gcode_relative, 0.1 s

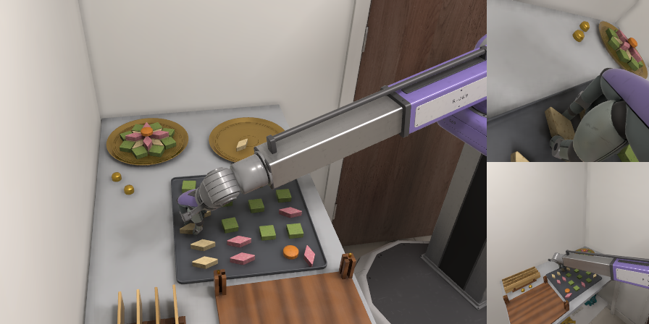R 868 -182 842, 0 0 -100, 18 -98 0, 8, tips 15 29 122, 15 66 123, 6 36 87, -8 32 78, -18 33 70. Camera 1209 662 1753, -40 -68 -61, -87 49 2

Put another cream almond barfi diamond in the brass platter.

G91 G1 X0.0 Y0.0 Z0.0 A0.0 B0.0 C0.0 S0.0
M100 (thumb) 1.0 4.2 -0.9
M100 (index) 1.1 -5.4 -1.0
M100 (middle) 0.0 -1.1 -1.5
M100 (ring) 0.0 -0.9 -1.7
M100 (little) 0.8 -1.2 -1.5
